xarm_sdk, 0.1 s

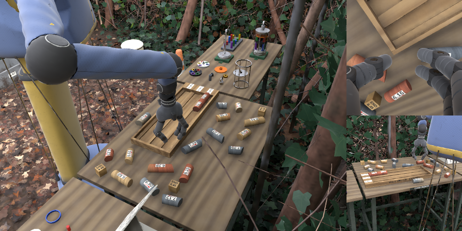R 561 -456 109, 3 1 -100, 89 46 3, 39, tips 0 -32 176, 15 30 178, -15 30 178. Base. Camera 605 -1410 953, -3 79 -61, 100 1 -4
arm.set_servo_cartesian([561.0, -456.5, 109.2, 178.2, 0.3, 117.3])
arm.set_gripper_position(218)
arm.move_thumb(0.0, -31.6, 176.2)
arm.move_index(15.2, 30.0, 178.1)
arm.move_middle(-15.2, 30.0, 178.0)
base.move(0.0, 0.0, 0.0)

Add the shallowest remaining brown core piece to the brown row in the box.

arm.set_servo_cartesian([562.5, -506.8, 106.7, 176.8, 0.1, 96.3])
arm.move_thumb(0.0, -30.9, 176.1)
arm.move_index(15.2, 30.1, 178.0)
arm.move_middle(-15.2, 30.1, 177.9)
